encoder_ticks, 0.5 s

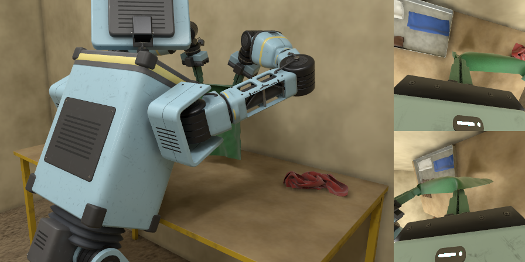R joints 138 32 -85 92 108 -70 -122, 549 -44 1170, 26 51 -82, 17 -86 -48, 2. L joints 140 31 -82 93 94 -99 -117, 547 144 1172, 34 -1 -94, 1 -100 1, 3. Torso joints 408. Base. Camera -651 -887 1366, 73 64 -26, 66 -75 1
3615,2408,1084,3097,3282,1248,663,2,3638,2406,1115,3107,3115,921,715,3,408,0,0,2048

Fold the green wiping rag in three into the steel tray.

3618,2408,1084,3094,3281,1242,664,0,3640,2405,1114,3103,3115,916,711,0,408,0,0,2048
